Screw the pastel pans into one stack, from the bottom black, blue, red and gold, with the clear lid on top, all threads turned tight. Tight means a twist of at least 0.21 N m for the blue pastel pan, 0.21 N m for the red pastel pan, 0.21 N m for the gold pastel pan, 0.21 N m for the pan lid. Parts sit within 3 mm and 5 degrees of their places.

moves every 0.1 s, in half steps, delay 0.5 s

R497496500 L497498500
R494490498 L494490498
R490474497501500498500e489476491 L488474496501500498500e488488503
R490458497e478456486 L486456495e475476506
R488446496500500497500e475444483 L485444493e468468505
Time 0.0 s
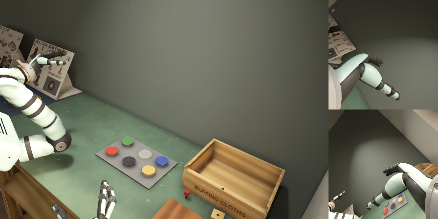C528 R469596337455485588588475541080t513490603i518589604m503590605e462676259 L418566462593485533535510407081t513510603i518411604m503411605e414641442

R492442497e479438484 L491444498501500498500e469468504
R499446502500500500500e483440487 L499448502e471470505
R502458504e482452491 L502460504e471476505
R500460503e482454491 L500462503e471476505
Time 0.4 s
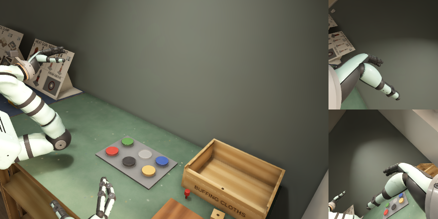C528 R469592337455485588588474541080t513490603i518589604m503590605e462674258 L418562462593484533535511407081t513510603i518411604m503411605e413638442

R497460500e482454491 L498462503e471476505
R497464500e483456492 L496464502e471478505
R500464503e483456492 L500466503499500502500e471478505
R502468504499502502500e483456492 L504470505e469480504
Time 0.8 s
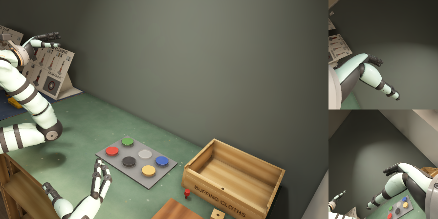C528 R468581336454485587587473541080t513490603i518589604m503590605e457660254 L416550461593483533535511407081t513510603i518411604m503411605e407629442

R504478505e479462491 L504478505499500502500e466488504
R504490505499500502500e485478493 L504494505e474500505
R500498503 L502502504e488506503
L502502504499502502500e499504502
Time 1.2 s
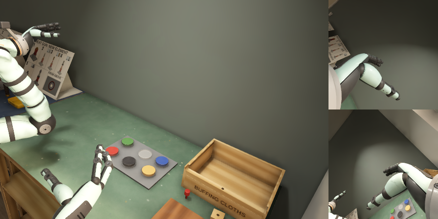C528 R468573336454485587587473541080t513490603i518589604m503590605e453650252 L417542461593483533535511407081t513510603i518411604m503411605e401623443

L499496502
R496494499
hold
B503506493
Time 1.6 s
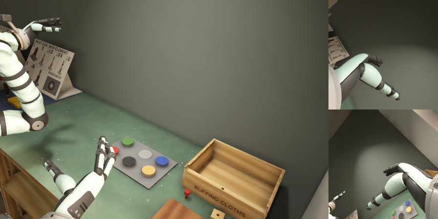C528 R469569337454485588588475541080t513490603i518589604m503590605e449642251 L418539462593484534535511407081t513510603i518411604m503411605e395620443

B508517478
B514529461
B520539448
B524545440
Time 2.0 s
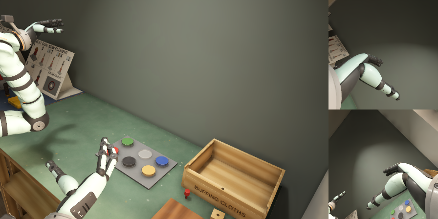C528 R470570337455485588588475541080t513490603i518589604m503590605e449642251 L419540462593485533535510407081t513510603i518411604m503411605e395620443

B524546439
B522543444
B518535454
B512523469
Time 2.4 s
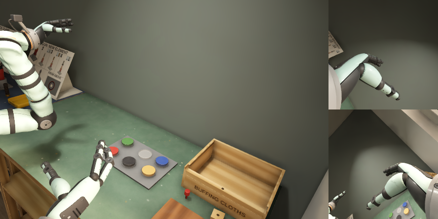C528 R468570336462485591591475533080t513490603i518589604m503590605e443642251 L428539465596485525526511404081t513510603i518411604m503411605e401620448

B505509487
hold
hold
hold
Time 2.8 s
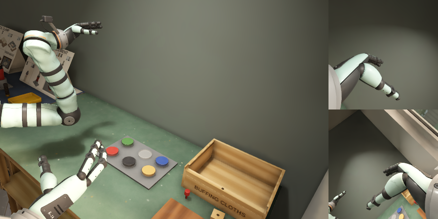C528 R466569337479485597595475517080t513490603i518589604m503590605e425642257 L449540471599485507509510401081t513510603i518411604m503411605e420620457

hold
hold
hold
hold
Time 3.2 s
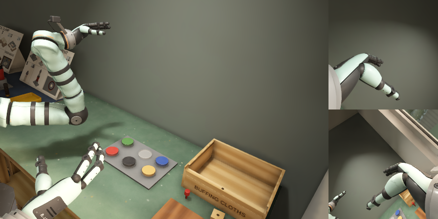C528 R465569335483485597596475513080t513490603i518589604m503590605e420642259 L454539470599485503505510401081t513510603i518411604m503411605e426620459

hold
hold
L508518501505504508500t500498501i500502501m500503500
L520542499510510519500t500496501m500501500
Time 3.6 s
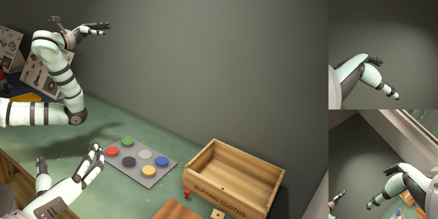C528 R466570336483485597596475513080t513490603i518589604m503590605e420642259 L454540471599485504505510401081t513510603i518411604m503411605e426620459

L529562496515514529500t500485504i500509503m500505501e488544508
L537576493520518537500t500497501i500502501m500501500e483550511
L541582492521520540500t500502500m500502500e481550510
L541582492521520540500i500498499e481546510
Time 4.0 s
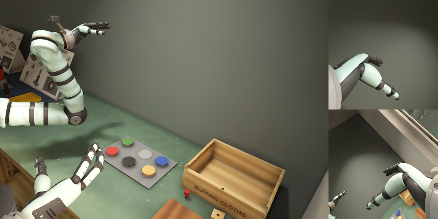C528 R465569335483485597596475513080t513490603i518589604m503590605e420642259 L454540470599486503505511401081t513510603i518411604m503411605e426620459

L544582491521520540500e481542512
L544582491521520540500e481536512
L544582491519520539500e481532512
L544582491519520539500e482528513
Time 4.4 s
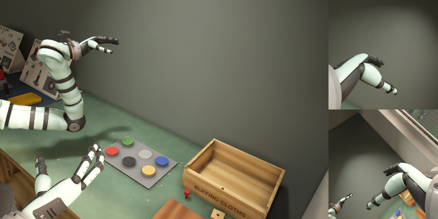C528 R466569336483485597596475513080t513490603i518589604m503590605e420642259 L462556468599510491489523403075t513502606i518416606m503414606e424629460

L544582491521520540500e484522513
L545582489521520540500e487516512
L545582487521520540500
L547582490522520538500
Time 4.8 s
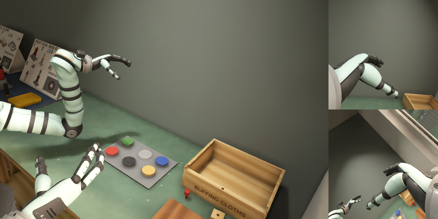C528 R466569336483485597596475513080t513490603i518589604m503590605e420642259 L473576466589541481467532411079t513506604i518415605m503415605e419638462

L547582490520520537500
L547582488519518539500
L550582487522518538500
L552582487522520538500
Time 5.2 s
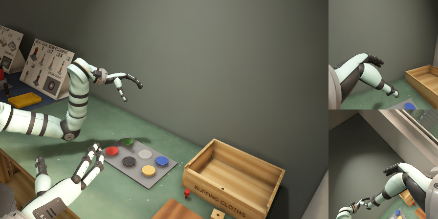C528 R466569336483485597596475513080t513490603i518589604m503590605e420642259 L483596463569569478444531423079t513506604i518415605m503415605e416643465

L552582485522520538500
L553580484520518537500
L556578482519518535500
L555576484517516528500
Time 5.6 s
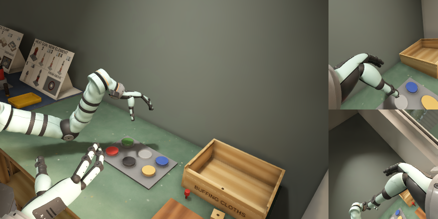C528 R466569336483485597596475513080t513490603i518589604m503590605e420642259 L493617460541589483425522437079t513506604i518415605m503415605e416643465

L547564488511508515500
L538550491
L526536495
L516524497
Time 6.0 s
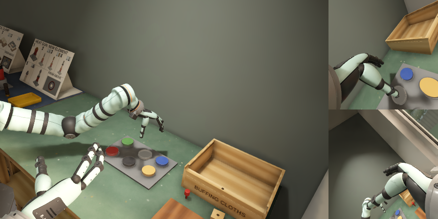C528 R466569336483485597596475513080t513490603i518589604m503590605e420642259 L504636457510599494412506452079t513507604i518415605m503415605e419638462

L507510498
hold
hold
hold
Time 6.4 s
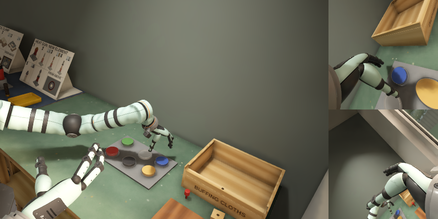C528 R466570335483485597596475513080t513490603i518589604m503590605e420642259 L514651454499600500410499457079t513507604i518415605m503415605e424632457

hold
L497496501
L497498501
L497510497
L496526494
L496538494
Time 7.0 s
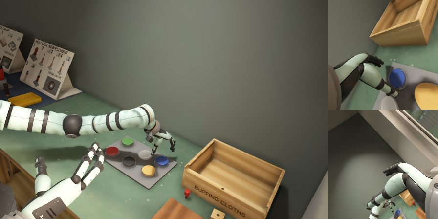C528 R466569336483485597596475513080t513490603i518589604m503590605e420642259 L516653454500600500410500457079t513507604i518415605m503415605e424632455

L495542496
L496538499
L497528501
L496516500
L496510500
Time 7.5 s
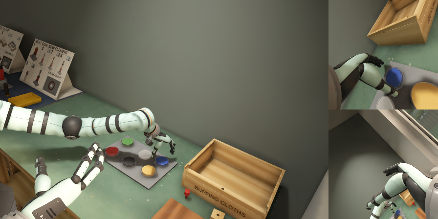C528 R466569335483485597596475513080t513490603i518589604m503590605e420642259 L516658453500600500410500457079t513507604i518415605m503415605e424633455

hold
hold
hold
L497494501
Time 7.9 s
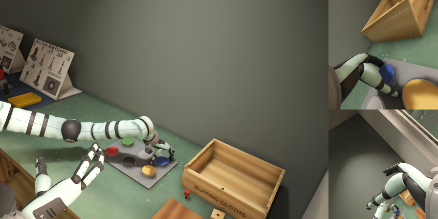C528 R466569336483485597596475513080t513490603i518589604m503590605e420642259 L516666453500600500410500457079t513507604i518415605m503415605e423637455

L497488501
L497488501
hold
hold
hold
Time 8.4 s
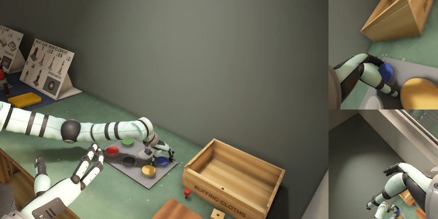C528 R465569335483485597596475513080t513490603i518589604m503590605e420642259 L516667453501600501410501457079t513507604i518415605m503415605e422638455

hold
hold
hold
L493494502
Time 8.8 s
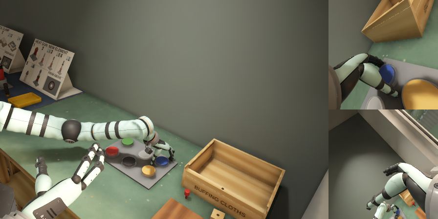C528 R466569336483485597596475513080t513490603i518589604m503590605e420642259 L516665453500600500410500457079t513507604i518415605m503415605e423637454

hold
L495496502
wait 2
Lt500498500i500502500m500501500
Lt500493500i500508500m500507500
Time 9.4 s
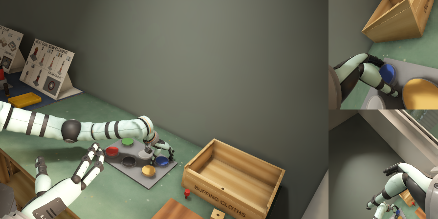C528 R466569335483485597596475513080t513490603i518589604m503590605e420642259 L516665453500600500410500457079t513507604i518415605m503415605e423638455

Lt500488500i500512500m500512500
Lt500489500i500512500m500512500
Lt500489500i500512500m500512500
Lt500497500i500502500m500502500
Lt501483499i499509500m500502499
Lt502469496i499517499m500506499
Lt502464493i499523497m500510498
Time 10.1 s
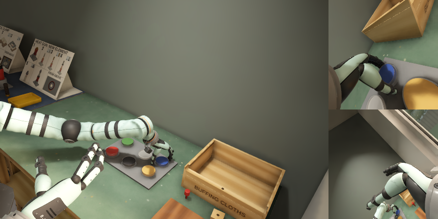C528 R466569335483485597596475513080t513490603i518589604m503590605e420642259 L516665453500600500410500457065t513499605i518423605m503421605e422638455

L496482500500490500500
L496464500500478500500t502465493i499526496m501513498
L487444500500464500500
L475432499500450500500t503465492i499525496e517470478
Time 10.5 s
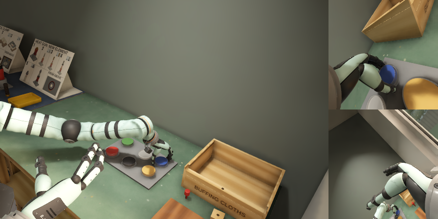C528 R466569336483485597596475513080t513490603i518589604m503590605e420642259 L516665453500600500410500457057t513496605i518427605m503427605e422638455

L446446497500440500500e505502474
L414468496500434500500
L397484496500430500500
L396490497501428503500
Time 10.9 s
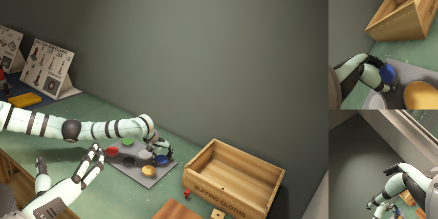C528 R466569336483485597596475513080t513490603i518589604m503590605e420642259 L516662453500600500413500450055t513494605i518427605m503427605e424636453

L406492499501436503500
L422496498503448503500
L441498499502460505500
L458498499502472505500
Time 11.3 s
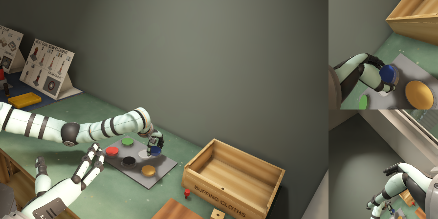C528 R466569335483485597596475513080t513490603i518589604m503590605e420642259 L505651452501600499442500418055t513494605i518427605m503427605e424639447

L475498499503484503500
L489498502501494503500
hold
hold
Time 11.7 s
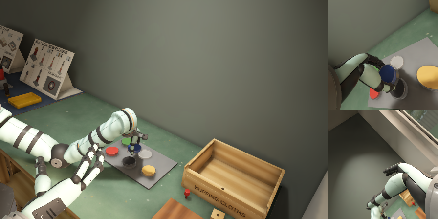C528 R466569335483485597596475513080t513490603i518589604m503590605e420642259 L485650451502600499486500401055t513494605i518427605m503427605e420649428

hold
L501506496
L507518492
L511526489
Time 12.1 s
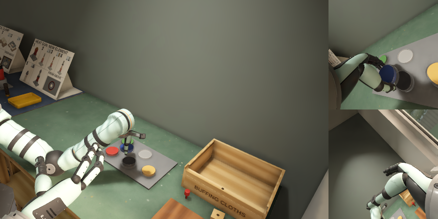C528 R466569335483485597596475513080t513490603i518589604m503590605e420642259 L479650451500600500500500400055t513494605i518427605m503427605e419649420

L511530489e497510518
L504526495
L500520500
L497512501
